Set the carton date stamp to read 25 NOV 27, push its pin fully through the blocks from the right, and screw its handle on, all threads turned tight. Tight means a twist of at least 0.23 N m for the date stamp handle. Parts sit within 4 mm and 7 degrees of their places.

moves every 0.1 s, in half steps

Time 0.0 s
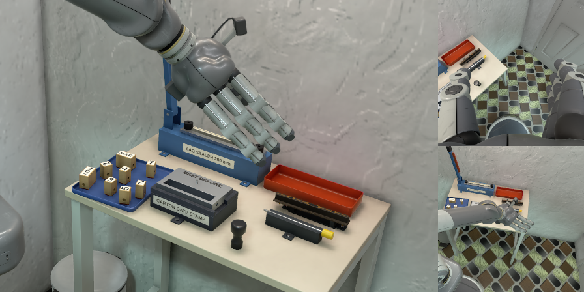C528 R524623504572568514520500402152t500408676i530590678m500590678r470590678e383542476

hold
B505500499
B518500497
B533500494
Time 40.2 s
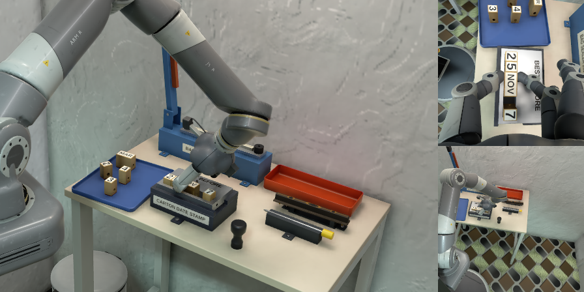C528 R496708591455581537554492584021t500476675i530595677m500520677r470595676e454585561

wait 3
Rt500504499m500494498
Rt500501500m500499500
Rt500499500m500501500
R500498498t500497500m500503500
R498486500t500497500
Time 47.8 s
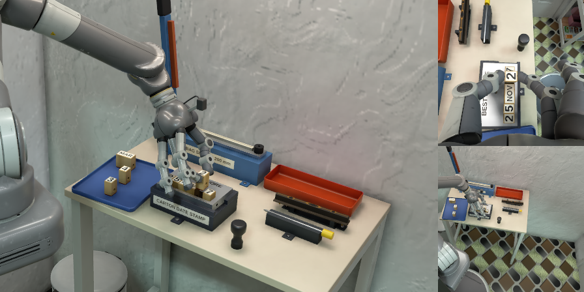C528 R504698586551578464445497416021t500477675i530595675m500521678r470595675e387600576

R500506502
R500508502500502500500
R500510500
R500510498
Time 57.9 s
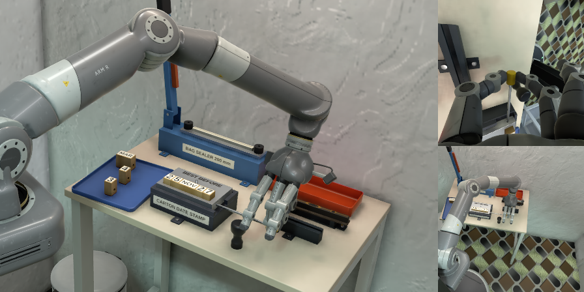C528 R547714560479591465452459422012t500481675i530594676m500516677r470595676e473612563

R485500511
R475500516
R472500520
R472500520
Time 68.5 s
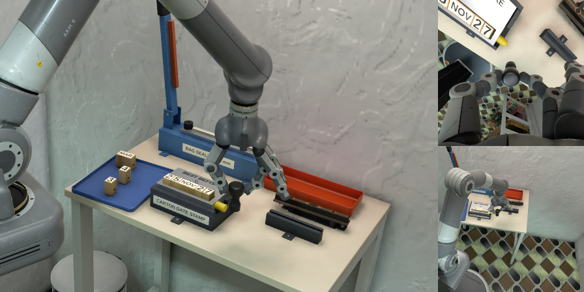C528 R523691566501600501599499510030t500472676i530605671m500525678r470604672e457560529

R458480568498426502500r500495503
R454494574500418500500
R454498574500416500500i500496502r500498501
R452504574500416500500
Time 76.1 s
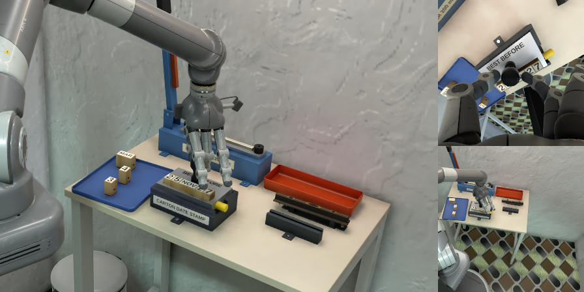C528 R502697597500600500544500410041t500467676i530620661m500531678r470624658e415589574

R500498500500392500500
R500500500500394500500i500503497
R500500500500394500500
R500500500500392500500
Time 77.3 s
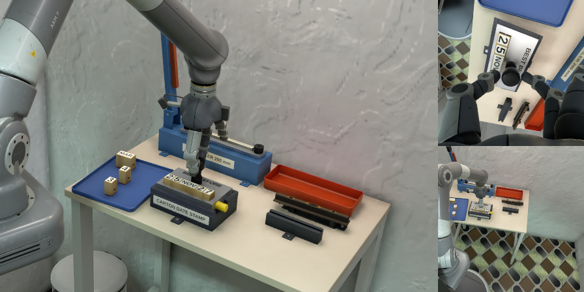C528 R502697598500600500517500599041t500467676i530622659m500531678r470624657e439567552

R500500500500394500500
R498500500500392500500
R500500498500392500500
R500500498500394500500e526494476
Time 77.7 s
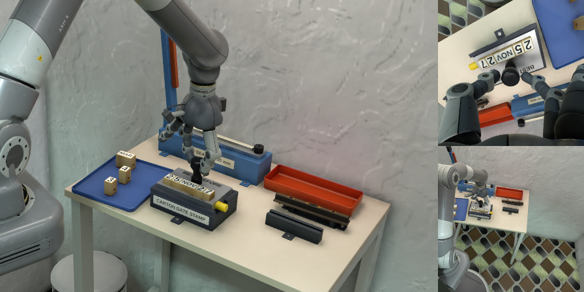C528 R502697598500600500438500578041t500467676i530622659m500531678r470624657e446565547

R498498498500394500500
R498500500500392500500
R502500498500398500500t500505500i500503497m500496500
R502500498500418500500m500495500e519500486
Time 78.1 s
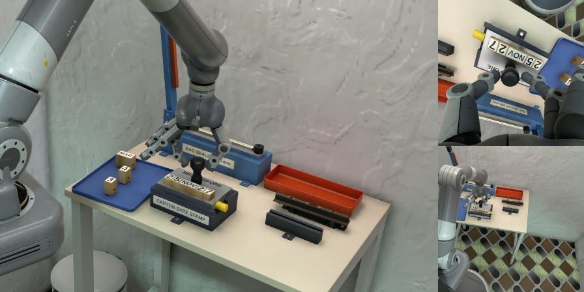C528 R502697598500600500400500508040t500467676i530622660m500530678r470624657e452564541

R500500500500442500500t500505500
R498500502500470500500t500505500m500495500
R500500500500492500500t500502499i500503497m500498499
Rt500505498i500501499m500493498r500497503
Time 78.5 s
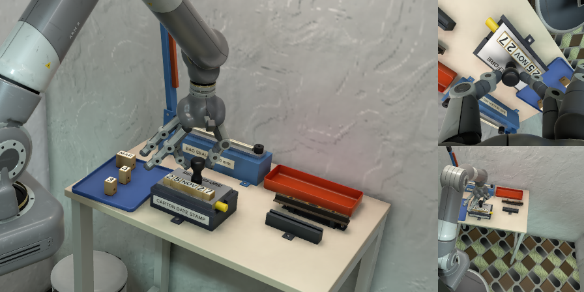C528 R502697598500600500402500481032t500471676i530621660m500526678r470624657e453564540

Rt500509497i500497502m500487496r500493506
R498500500500508502500t500510497i500494505m500486496r500493506
R498500500500548502500t500510497i500493505m500486496r500492506
R500500500500592500500i500495504r500492506
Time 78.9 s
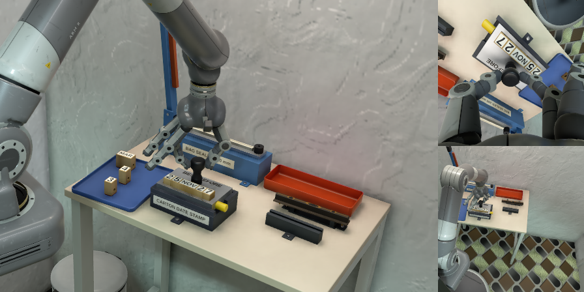C528 R502697598500600500400500497030t500472676i530613666m500525678r470617663e453564541

R500500500500610500500i500496503r500492506e468502527
R500500500500612500500t500510497i500494504r500492505
R500500500500610500500i500497502r500492505
R500500500500612500500r500492505
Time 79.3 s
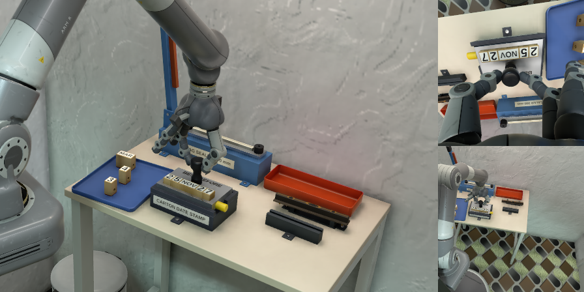C528 R502697598500600501432499573030t500472676i530607671m500525678r470607670e446565546

R500500500498612500500i500499501r500492505
R502500500498612500500r500492504e466512531
R502500500500612500500
R500500500500612500500i500501499
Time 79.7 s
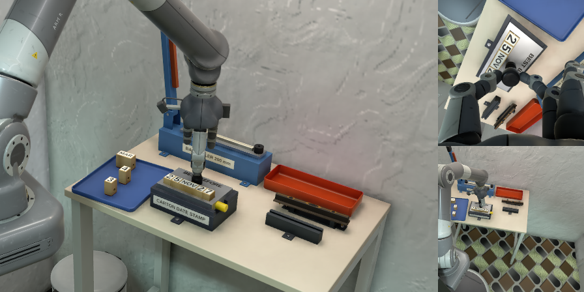C528 R502697598500600500512500599030t500472676i530607671m500525678r470598675e439567552

R500500500500612500500i500501499r500497501e464516531
R500500498500610500500
R500500498500610500500i500497502
R502500498498612500500
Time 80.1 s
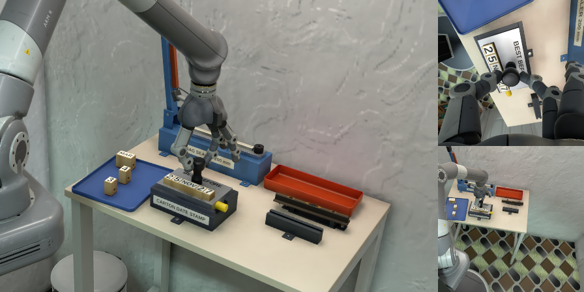C528 R502697598500600501583500555030t500472676i530607671m500525678r470595676e432571559

R502500498498612500500e461530537
R500500498500612500500
R498500498500610500500i500501499m500486495
R498500498500612500500e461538535
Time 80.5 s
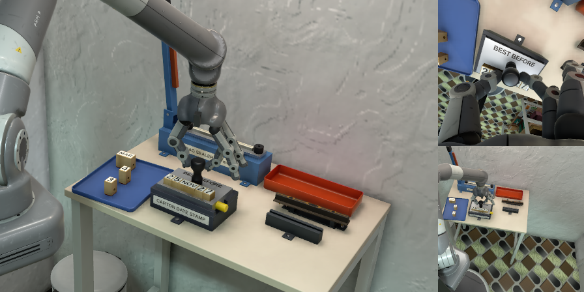C528 R503697598500600500596500472030t500472676i530604673m500525678r470595676e424578566

R498500498500612500500i500500499
R498500498500612500500i500497501
R500500498500610500500i500495502
R500500498500610500500i500494503e467554533
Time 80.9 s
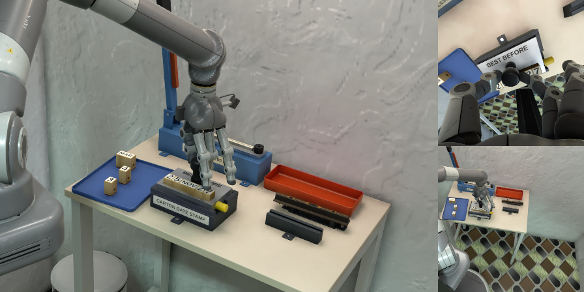C528 R502697598500600500541500409030t500472676i530602673m500525678r470595676e416587573

R498500498500612500500i500494503
R498500498500612500500i500494503
R498500498500612500500
R498500500500612502500e478564526
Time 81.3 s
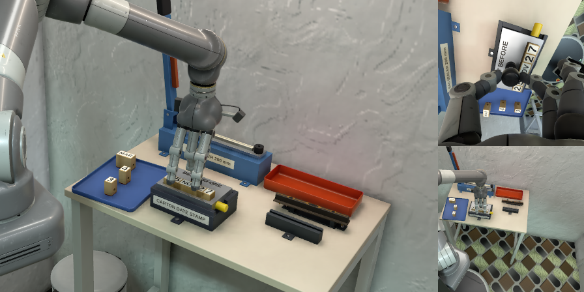C528 R502697597500600500457500410030t500472676i530595676m500525678r470595676e409600580

R498500500500610502500
R500500500500610500500
R500500500500612500500
R498500502500604500500
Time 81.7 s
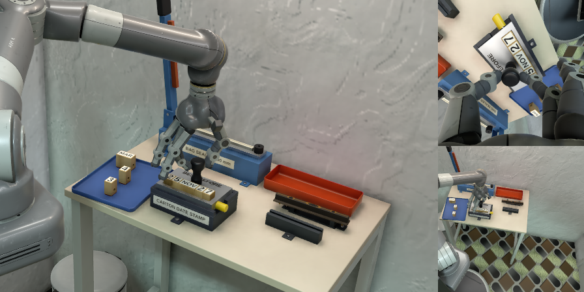C528 R502697597500600500403500474030t500472676i530595677m500525678r470595676e405614584

R500500500500564500500
R500500500
hold
hold
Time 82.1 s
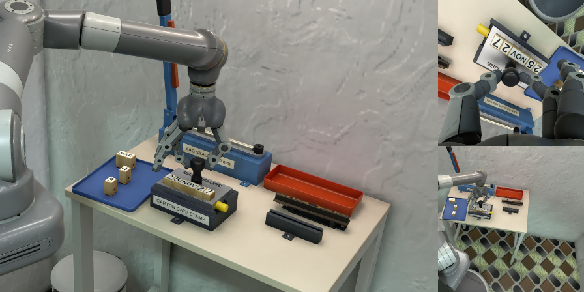C528 R502698598500600500400500502030t500472676i530595677m500525677r470595676e404619585

Rt500505499m500493498
Rt500499500m500499500
Rt500498500m500501500
R500500500500492500500t500497500m500503500
R500500500500454500500t500497500m500503500
R500500498500412500500m500503500
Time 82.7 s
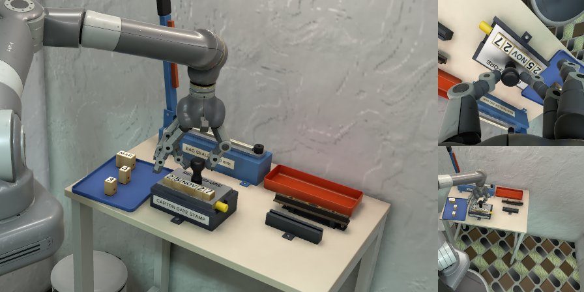C528 R502698598500600500401500487036t500469676i530595677m500528678r470595676e405616585

R500500498500394500500i500502499r500502499e511444485
R502500498500392500500i500516492m500502500r500515492
R500498500500392500500i500520488r500517491
R500498500500392500500i500520487r500516490
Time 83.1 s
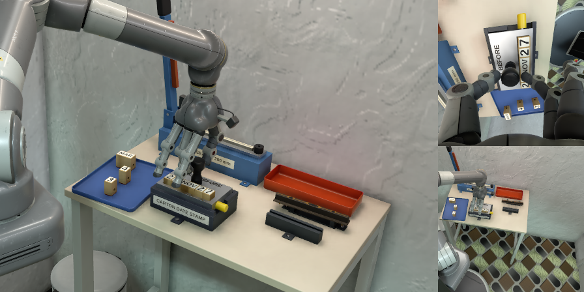C528 R502698598500600500443500418040t500467676i530607670m500530678r470606670e408602581

R502498498500392500500i500515489m500501500r500515489e520448478
R502500500500392500500i500511491r500513490
R500500500500392500500r500509493
R500498500500392500500i500503497r500505496
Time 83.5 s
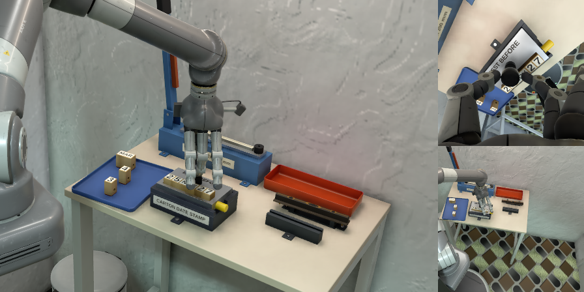C528 R502698597500600500523500403040t500467676i530622659m500531678r470622659e414590575

R502498498500394500500i500502498
R500500500500392500500e528458472
R500500500500392500500
R500500500500394500500
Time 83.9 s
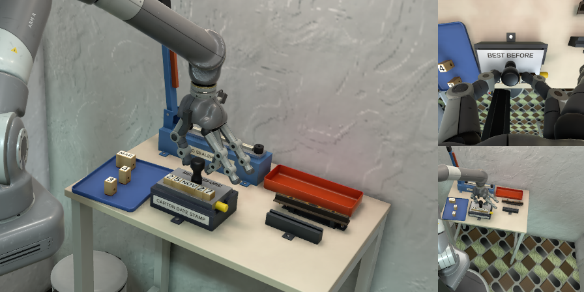C528 R502698597500600500588500452040t500467676i530624657m500531678r470624657e421580569

R500498500502394500500
R500498500502392500500e533468467
R500500500500392500500
R500500500500392500500
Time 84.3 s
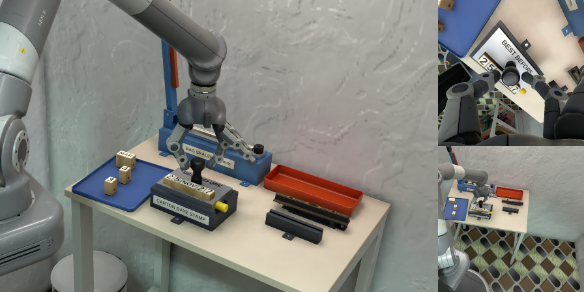C528 R502698598500600500597500523041t500467676i530624657m500531678r470624657e429573561

R500498500500392500500
R500498500500394500500
R498500500500394500500e528486476
R498500500500392500500
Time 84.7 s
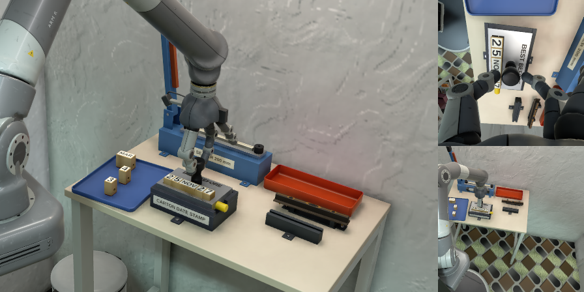C528 R502697598500600500548500588041t500467676i530624657m500531678r470624657e437568554

R498500500500392500500
R502500498500392500500
R500500500500392500500
R500500500500394500500e524494478
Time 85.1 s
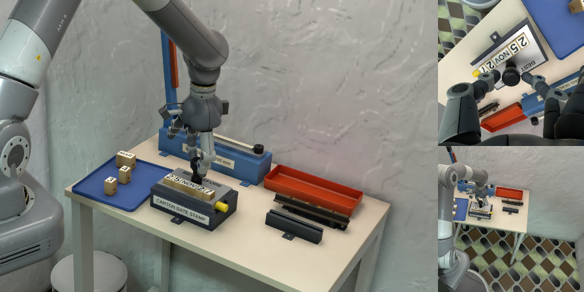C528 R502698598500600500456500590041t500467676i530624657m500531678r470624657e444566548

R500500498500394500500
R498500498500392500500
R500500498500392500500
R500500500500396500500t500504500m500496500
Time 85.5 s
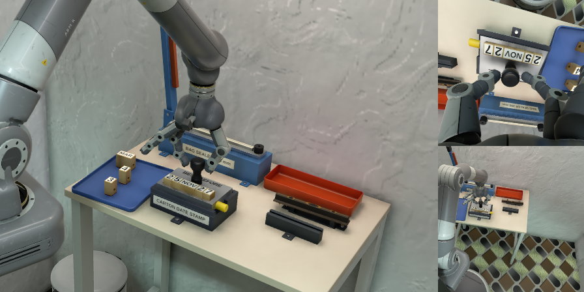C528 R502698597500600500404500527041t500467676i530624657m500531678r470624657e450564542

R500500500500418500500t500505500m500495500
R500500500500442500500t500505500e509500493
R500500500500470500500t500501500m500495500
Rt500501500m500499500
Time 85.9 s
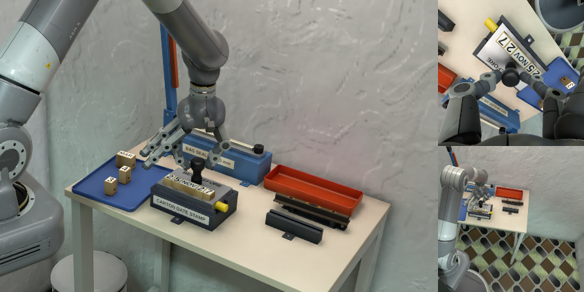C528 R502698597500600500402500481033t500470676i530624657m500527678r470624657e453564540

Rt500505498i500498502m500495498r500498502
Rt500509497i500494505m500490496r500493506
R500500500500508500500t500511497i500493506m500486496
R500500500500548500500i500492506m500487496r500492506
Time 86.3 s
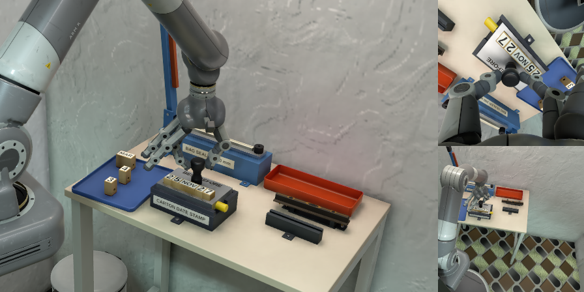C528 R502698597500600500401500483031t500471676i530620661m500525677r470619662e453564540

R498498500500592500500i500492506r500492506
R498498502500610500500i500492506r500492506
R500500502500612500500i500492505m500487496r500492505
R500500500500612500500i500492505r500492505e468506529
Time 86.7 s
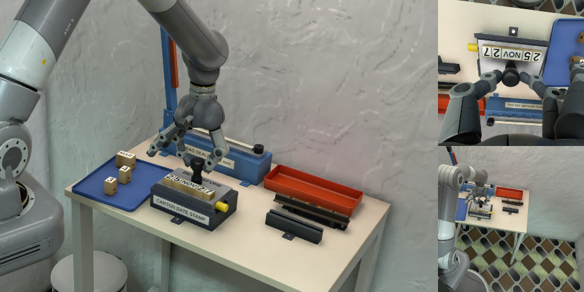C528 R502698598500600500418500557030t500472676i530611668m500525677r470610668e448565545

R500500500500612500500i500492505r500492505
R500500500500612500500i500492505r500492505
R502500500500610500500i500492504r500493504
R502500500500612500500i500493504e466512531
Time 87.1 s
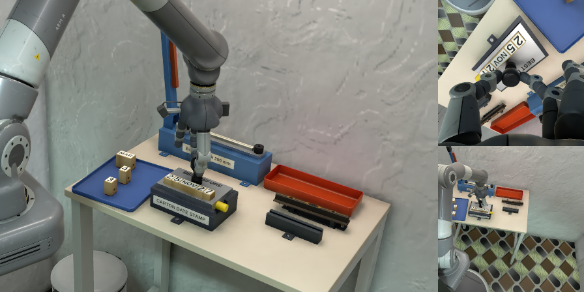C528 R502698598500600500490500599030t500472676i530601673m500525677r470601674e441567551

R500500500500612500500i500494503
R500500500500610500500
R502500498500612500500r500498501e464520531
R502500498500612500500
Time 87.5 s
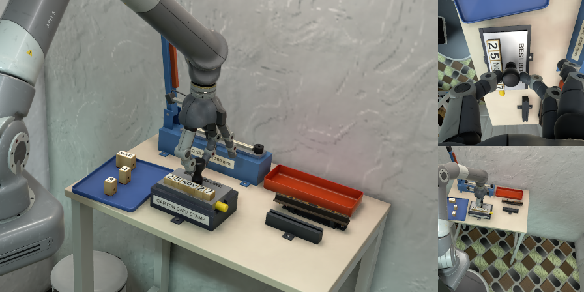C528 R502698598500600500570500572030t500472676i530595676m500525677r470599675e433570558

R500500498500612500500
R500500498500610500500
R500500498500612500500e461532537
R500500498500612500500
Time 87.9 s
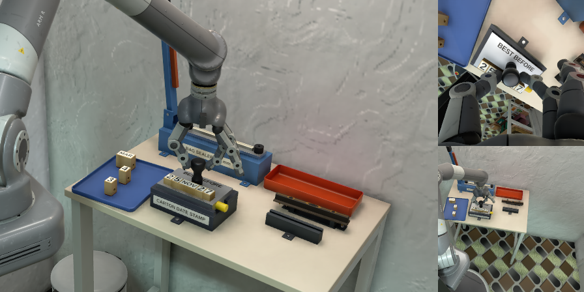C528 R503698598500600500600500493030t500472676i530595676m500525678r470597676e425576565

R498500498500610500500
R498500498500612500500
R500500498500612500500e463548535
R498500498500610500500
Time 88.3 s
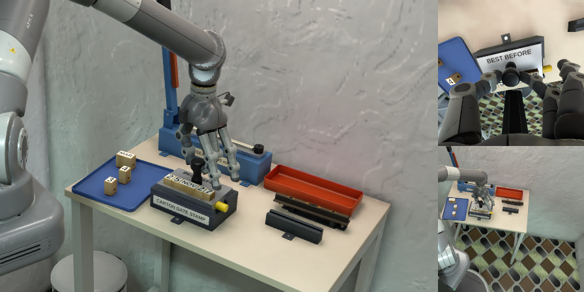C528 R503698598500600500559500420030t500472676i530595676m500525678r470597676e417585572

R498500498500610500500
R500500496500612500500
R498500498500612502500e472560530
R498500498500612502500
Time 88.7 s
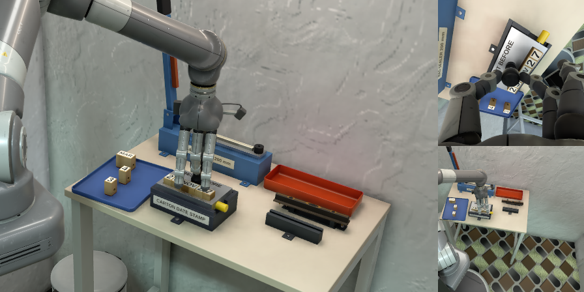C528 R502698597500600500477500403030t500472676i530595676m500525678r470597676e410597579

R498500498500612500500
R498500500500612500500
R498500500500610500500
R498500500500610500500
